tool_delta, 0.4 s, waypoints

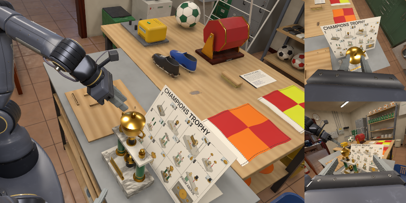R 1 519 253, 31 7 95, 94 12 -32, 110. L -41 511 582, 64 76 11, 18 -1 -98, 32. Base. Camera 876, 7 65 76, 99 -10 0

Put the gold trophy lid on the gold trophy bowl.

R500499499500500500500 L465500454500500500500 B500500500
